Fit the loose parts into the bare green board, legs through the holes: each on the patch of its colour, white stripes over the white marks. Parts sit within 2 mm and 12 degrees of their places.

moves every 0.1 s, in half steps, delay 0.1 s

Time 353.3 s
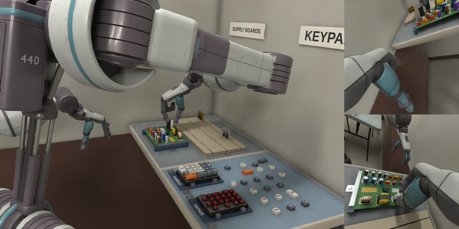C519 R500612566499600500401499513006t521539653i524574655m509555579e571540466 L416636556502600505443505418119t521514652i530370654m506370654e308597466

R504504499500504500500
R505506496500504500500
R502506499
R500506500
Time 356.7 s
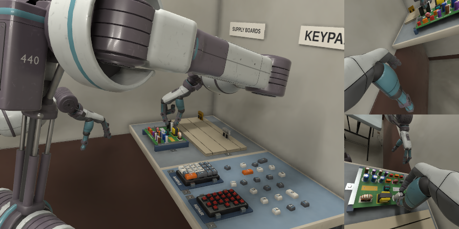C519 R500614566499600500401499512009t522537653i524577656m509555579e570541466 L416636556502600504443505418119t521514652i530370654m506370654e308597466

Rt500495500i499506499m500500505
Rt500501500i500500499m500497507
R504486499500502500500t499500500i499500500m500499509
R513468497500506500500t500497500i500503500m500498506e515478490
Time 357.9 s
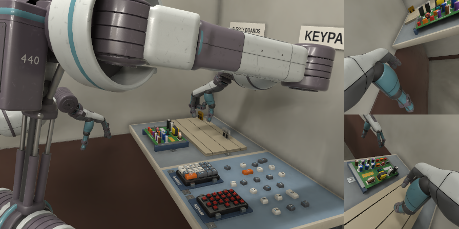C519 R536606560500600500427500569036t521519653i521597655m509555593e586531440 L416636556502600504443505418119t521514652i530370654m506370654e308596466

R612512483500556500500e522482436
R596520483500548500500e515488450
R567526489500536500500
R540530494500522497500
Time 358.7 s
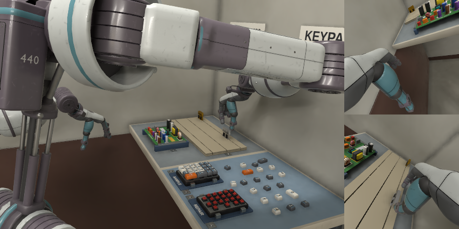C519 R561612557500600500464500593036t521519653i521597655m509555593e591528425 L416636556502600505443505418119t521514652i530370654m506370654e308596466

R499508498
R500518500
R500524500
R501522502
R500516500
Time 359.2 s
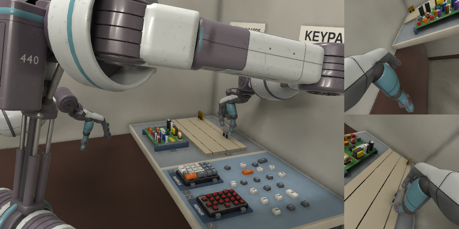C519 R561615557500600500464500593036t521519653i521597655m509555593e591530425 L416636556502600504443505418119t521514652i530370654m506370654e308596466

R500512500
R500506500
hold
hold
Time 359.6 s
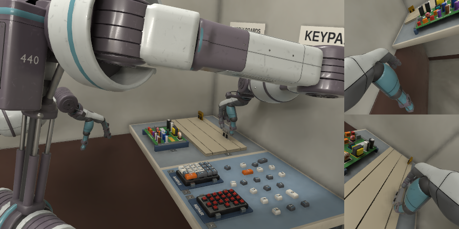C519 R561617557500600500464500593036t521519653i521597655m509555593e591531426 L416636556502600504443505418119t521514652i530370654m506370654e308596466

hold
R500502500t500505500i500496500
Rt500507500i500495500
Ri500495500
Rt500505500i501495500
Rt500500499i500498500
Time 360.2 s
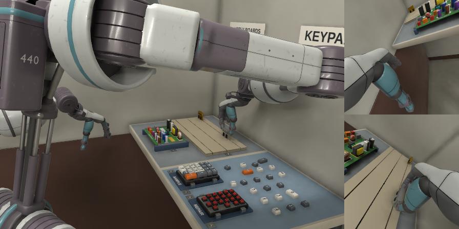C519 R561618557500600500464500593029t521524653i522593655m509555593e591531426 L416636556502600504443505418119t521514652i530370654m506370654e308596466

Rt500503499i500495499m500500499
Rt501507499i501492499m500499496
Rt501509499i501491499
Rt501509499i501492499m500500496
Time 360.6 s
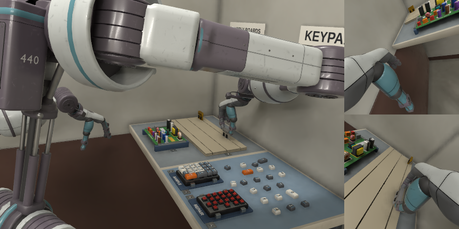C519 R561618557500600500464500593028t521525653i522591655m509554591e591531426 L416636556502600504443505418119t521514652i530370654m506370654e308596466

R497488500t500510499i501491499m500500496
R493466501m500500496
R473444505m500500496e505470503
R437436510e503466516
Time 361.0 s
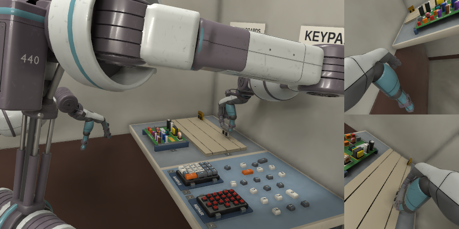C519 R560614557500600500464500593027t521526653i522591655m509554586e591530425 L416636556502600504443505418119t521514652i530370654m506370654e308596466

R401440514498500501500t501509498i501490498m500500496e498470531
R381454518e491480542
R372468520498500501500m500500496e486490551
R369480520e483498560
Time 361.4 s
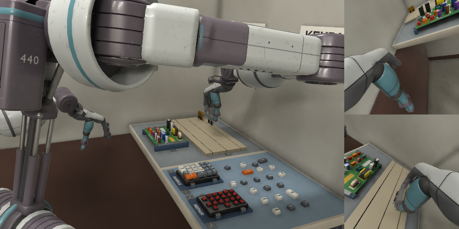C519 R541603560500600500464500593027t521525653i522590655m509554582e591524430 L416636556502600505443505418119t521514652i530370654m506370654e308597466

R369488520500500503500e480504565
R368494519t501510499m500502498e472510569
R367500520500500503500e468516573
R367506520e460522577
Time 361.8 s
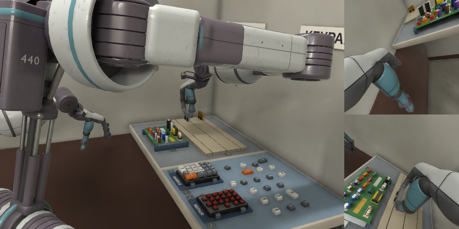C519 R514601564499600500464500593028t521525653i522590655m509555579e587525443 L416636556501600505443505418119t521514652i530370654m506370654e308597466

R382524517498500501500e459530569
R408538513e463536555
R444548509e473536534
R476552502
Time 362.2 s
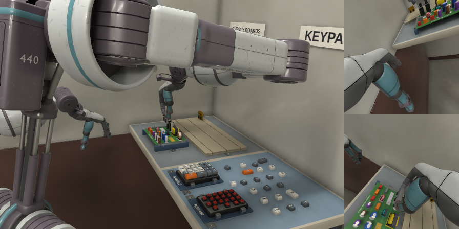C519 R492606567499600499464501593028t521525653i522590655m509556578e579530457 L416636556501600504443505418119t521514652i530370654m506370654e308596466

R498532501
R502518499
hold
R500500500
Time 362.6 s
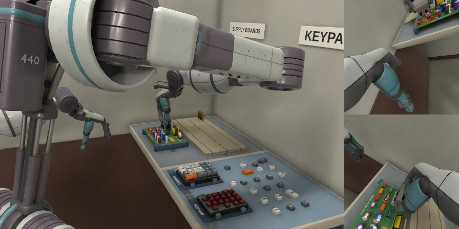C519 R491612567498600499464500593028t521525653i522590655m509556578e577535459 L416636556501600505443505418119t521514652i530370654m506370654e308597466

hold
hold
hold
R500502500
R500506500
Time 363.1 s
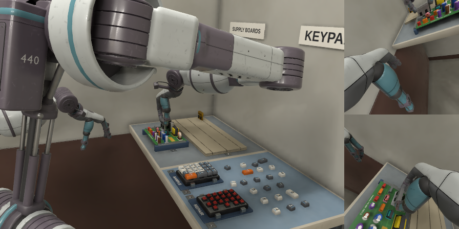C519 R491612567498600499464500593028t521525653i522590655m509556578e577535458 L416636556502600504443505418119t521514652i530370654m506370654e308597466

R500508500
R500506500
R500506500
R500506500
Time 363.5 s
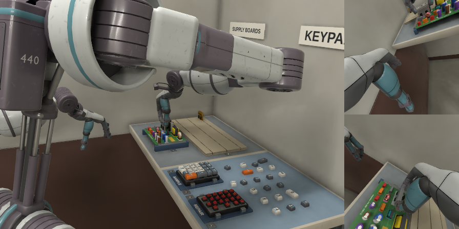C519 R491613567498600499464500593028t521525653i522590655m509556578e577536458 L416636556502600504443505418119t521514652i530370654m506370654e308597466

hold
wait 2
R500504500t501505499i501496499
R500508500t500499500i500499500
Ri500501500
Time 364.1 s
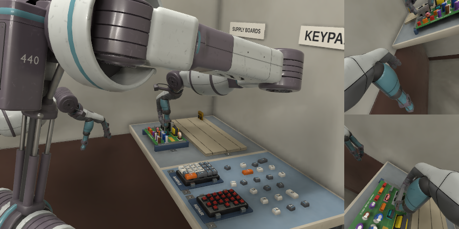C519 R491614567498600499464500593028t521525653i522591654m509556578e576537458 L416636556502600505443505418119t521514652i530370654m506370654e308597466

R500500500t500499500
Ri500501500
Rt500499500i500501500
Rt500496500i500504500
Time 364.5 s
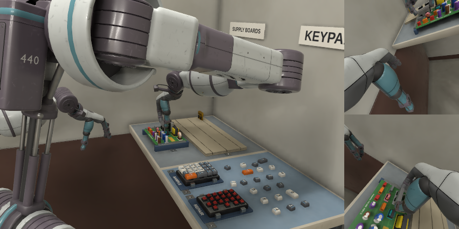C519 R491615567498600499464500593031t521523653i522592655m509556578e576537458 L416636556502600504443505418119t521514652i530370654m506370654e308597466

hold
Rm500499504
R501490502t500499500m500498508
R504470505m500498509
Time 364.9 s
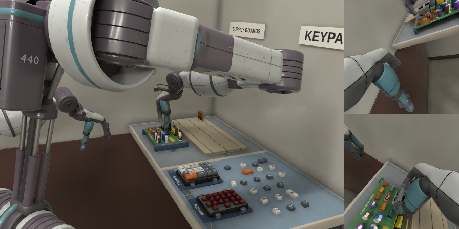C519 R491615567498600499464500593036t521520653i522596655m509556579e576537458 L416636556502600504443505418119t521514652i530370654m506370654e308597466

R519454518m500499509e507466505
R542448543m500500507e505458512
R563454567502500499500e497460518
R578466584e491470523
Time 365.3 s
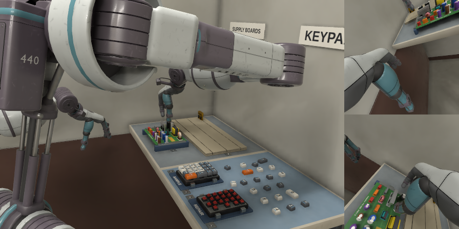C519 R495607571498600499464500593035t521519653i522596655m509554590e577532459 L416636556502600505443505418119t521514652i530370654m506370654e308597466

R583478590e485480529
R584490591m500500501e479492534
R584494591502500499500e475500538
R583498590e470506542
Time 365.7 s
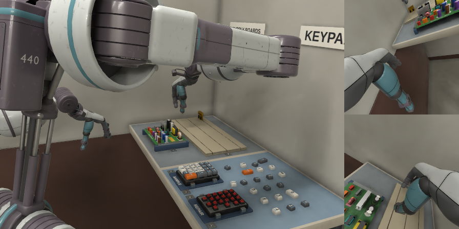C519 R511603588499600499464500593035t521519653i522596655m509554592e574527465 L416636556501600504443504418119t521514652i530370654m506370654e308597466

R583510587e463516545
R583516587e457520551
R575524581502500496500
R563536567
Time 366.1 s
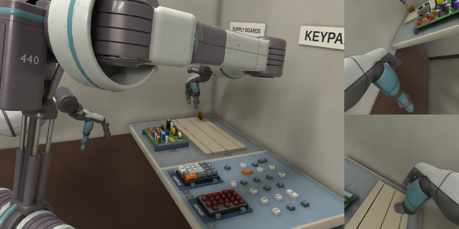C519 R527603606499600499464500593035t521519653i522596655m509554593e567530474 L416636556501600505443505418119t521514652i530370654m506370654e308597466

R543538547
R526534527
R509530511
hold
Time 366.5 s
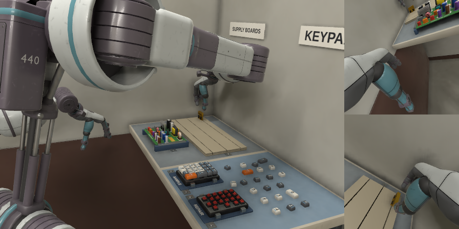C519 R537610616499600499464501593035t521519653i522596655m509554593e558535482 L416636556501600504443505418119t521514652i530370654m506370654e308597466

R500504500
hold
hold
hold
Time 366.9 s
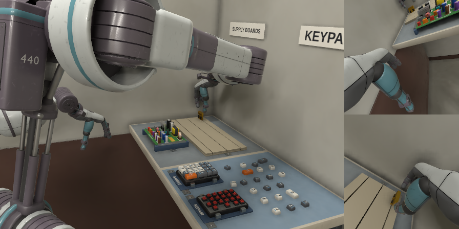C519 R538612617500600500464500593035t521519653i522596655m509554593e557537483 L416636556502600505443505418119t521514652i530370654m506370654e308597466

hold
R500508500500502500500t500501500
R500518500t500505500i500496500m500500499
R499524498t500501500i500499500m499500500
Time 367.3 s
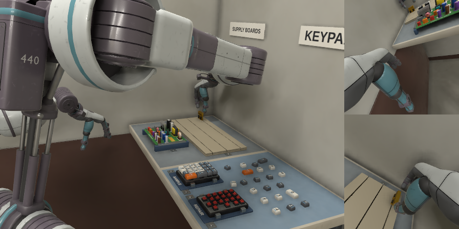C519 R538613617500600500465500593035t521520653i522596655m509554593e557537483 L416636556502600505443505418119t521514652i530370654m506370654e308597466

R499522498t500502500i500498500
R500516500
R500512500
hold
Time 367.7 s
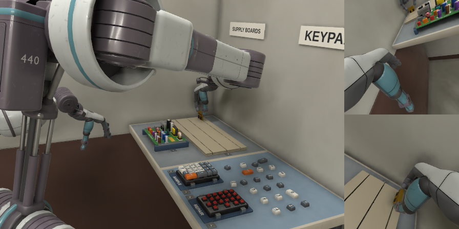C519 R538617617500600500465500593032t521522653i522594655m508554593e556539483 L416636556502600504443505418119t521514652i530370654m506370654e308597466

R500502500
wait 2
R500502500t500503500i500497500
Rt500506500i500493500
Rt500504500i500495500
Rt500504500i500495500
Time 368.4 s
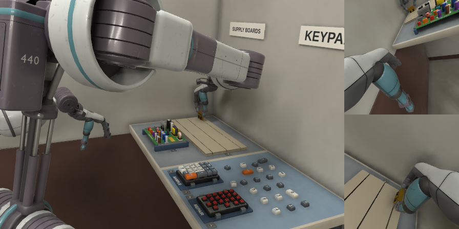C519 R538618617500600500465500594028t521524653i522592655m508554593e556540483 L416636556502600504443505418119t521514652i530370654m506370654e308597466

Rt500499500i500499500
Rt500502500i500497500
Rt501506499i501493499m501500497
Rt501509498i501491498m501499496
hold
R500488500t500510498i501490498m500500496e504486499
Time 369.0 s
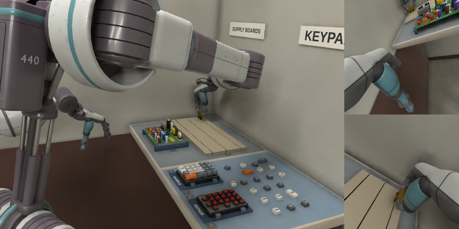C519 R537618617500600500465500594023t522527653i522587654m509554590e556540483 L416636556502600504443505418119t521514652i530370654m506370654e308597466

R499468496i501491499m500500496
R489444478m500500496
R473436444m500500496
R457440413e576452429
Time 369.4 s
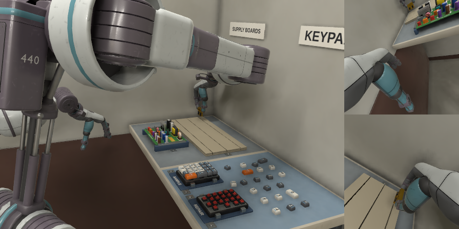C519 R536611614501600500465500594022t521528653i522587655m509553585e559536481 L416636556502600504443505418119t521514652i530370654m506370654e308597466

R450450393t501509499m500500496e577454421
R443466385e568464420
R441480382e558476421
R441486382m500501498e549482426
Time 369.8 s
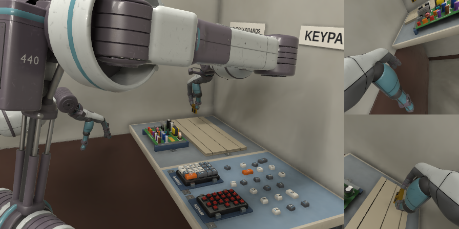C519 R526602593501600501465500594022t521528653i522587655m509554581e574527466 L416636556502600504443505418119t521514652i530370654m506370654e307596466

R442490381497500503500e544488428
R441500379e538498430
R441504379m500502499e532504433
R439508381e526508435
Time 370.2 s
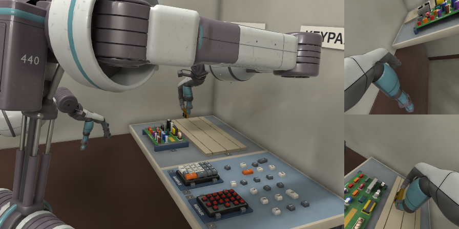C519 R514600569501600501465500594023t521528653i522587655m509555579e583525451 L416636556502600504443505418119t521514652i530370654m506370654e307597466

R441518382e521516439
R447530393e515526447
R458540412e509532458
R470546441e503532473
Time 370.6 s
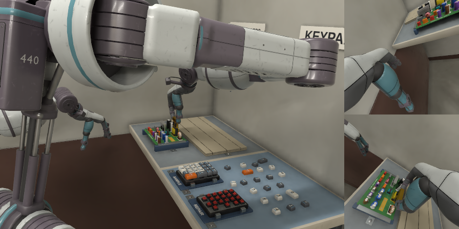C519 R503604547500600501465500594024t521528653i522587655m509556578e588528439 L416636556502600504443505418119t521514652i530370654m506370654e307596466

R484546472e498528489
R496536493e496518498
hold
R500504500
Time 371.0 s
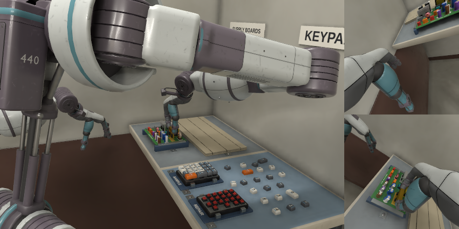C519 R501612541500600500465500594024t521528653i522587655m509556578e588534435 L416636556502600505443505418119t521514652i530370654m506370654e308596466

hold
hold
R498502501501500502500
R498506501504500502500
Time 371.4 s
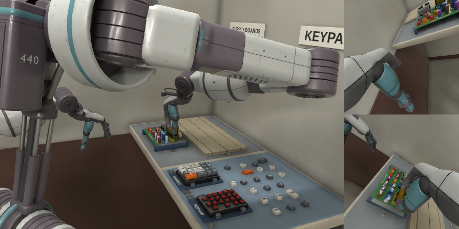C519 R500612541500600500465500594024t521528653i522587655m509556578e588534435 L416636556502600505443505418119t521514652i530370654m506370654e308596466

R500508500
hold
R502504499
R500506500
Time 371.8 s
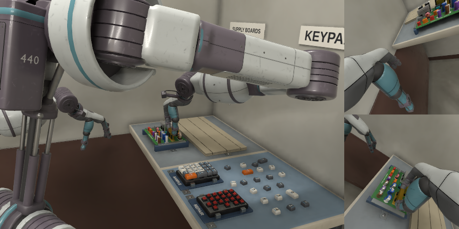C519 R500613541499600502465498594024t521528653i522587655m509556578e588535434 L416636556502600504443505418119t521514652i530370654m506370654e308596466

hold
hold
hold
R500504500t501505499i501495499
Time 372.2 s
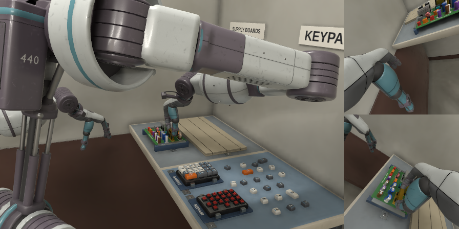C519 R500614541499600502465498594024t521528653i522587655m509556578e588536434 L416636556502600504443505418119t521514652i530370654m506370654e308596466

R500508500t500501500i500500501
R500506500t500499500i500501500
hold
Rt500499500i500501499
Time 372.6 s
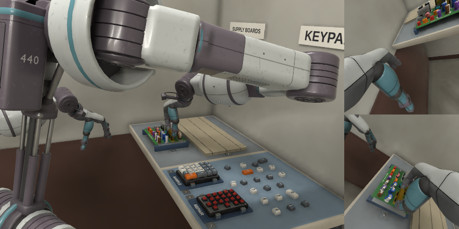C519 R500615541499600502465498594026t521526653i522589655m509556578e587536434 L416636556502600504443505418119t521514652i530370654m506370654e308596466

Rt500499500
Rt500495500i499504500
hold
Rt500497500m500499503
R500490500i500502500m500499507
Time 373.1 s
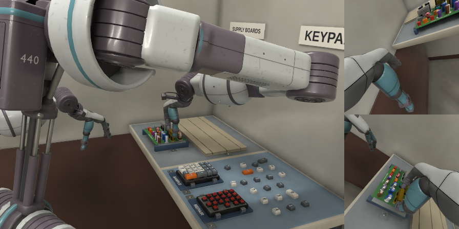C519 R500615541499600502465498594032t521522653i522593655m509556579e587536434 L416636556502600504443505418119t521514652i530370654m506370654e308596466

R500470500t501496500i500505500m500500507
R504444499t501493500i500508500m500500507
R512420495t500490500i500510500m500500507e513448491
R525406489t500489500i500511500e519436479
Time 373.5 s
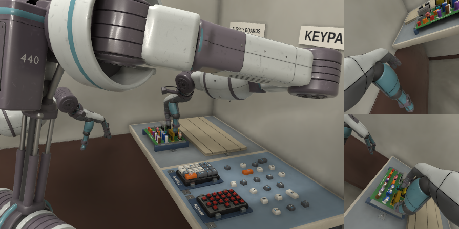C519 R501607541499600502465498594039t522517653i521599655m509555587e588534433 L416636556502600504443505418119t521514652i530370654m506370654e308596466

R544404483t500489500i500511500m500499504e523432462
R557422477
R563442475
R557466477
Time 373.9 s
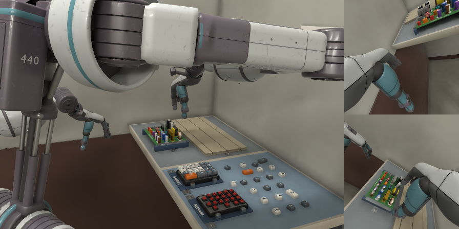C519 R510590538499600502465498594056t522506653i521611655m509554592e592521426 L416636556502600504443505418119t521514652i530370654m506370654e307597466

R545484482
R531494489m499500501
hold
hold
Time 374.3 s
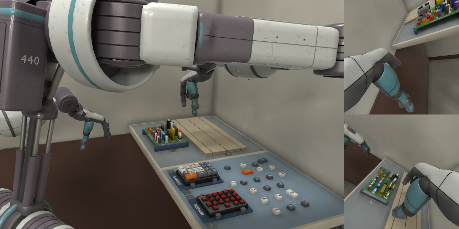C519 R518587534499600502465498594057t521505653i521611655m508554593e595518417 L416636556502600504443505418119t521514652i530370654m506370654e307597466

hold
hold
hold
hold
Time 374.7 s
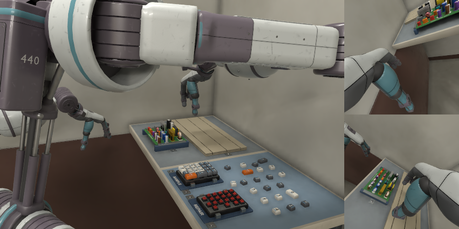C519 R518587535499600502465498594057t521505653i521611655m508554593e595518417 L416636556502600504443505418119t521514652i530370654m506370654e308597466

hold
hold
hold
hold
